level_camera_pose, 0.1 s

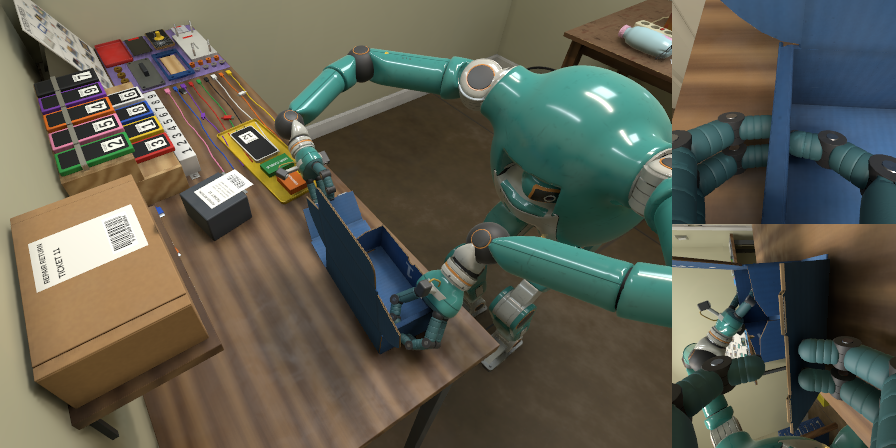R -21 670 655, 44 33 -84, -14 94 30, 23, tips 0 -22 129, 12 18 129, -12 17 129. L 103 711 352, -62 68 -38, -49 4 87, 4, tips 0 10 129, 12 -12 130, -12 -11 130. Base. Camera 739, -1 75 66, 100 2 0
R495668414544533416486594530023t500500500i500500500m500500500 L526678338438568462451504587004t500500500i500500500m500500500 B500500500

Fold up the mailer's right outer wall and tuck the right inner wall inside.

R496670411544530415487596527027i500504502m500506504 L526680338436566461451505587000t500495498i500509495m500508496
